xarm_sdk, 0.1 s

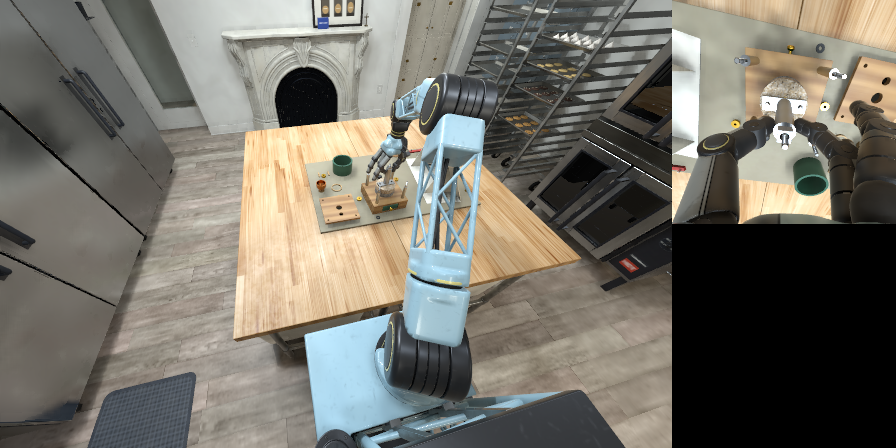R 839 -268 1119, 1 1 -100, -14 99 0, 23, tips 0 -24 175, 30 94 176, 0 23 178, -30 95 176. Base. Camera 15 186 1794, 62 -14 -77, -22 -98 0
arm.set_servo_cartesian([838.9, -267.7, 1119.0, 179.8, 0.4, -172.2])
arm.set_gripper_position(130)
arm.move_thumb(0.0, -23.8, 175.4)
arm.move_index(30.3, 94.2, 176.3)
arm.move_middle(0.0, 22.7, 178.0)
arm.move_ring(-30.3, 94.8, 176.2)
base.move(0.0, 0.0, 0.0)

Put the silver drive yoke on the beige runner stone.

arm.set_servo_cartesian([838.2, -267.6, 1117.0, 179.8, 0.4, -172.2])
arm.set_gripper_position(134)
arm.move_thumb(0.0, -24.5, 175.4)
arm.move_index(30.3, 94.1, 176.3)
arm.move_middle(0.0, 23.7, 178.0)
arm.move_ring(-30.3, 95.6, 176.3)
base.move(0.2, 0.0, 0.0)
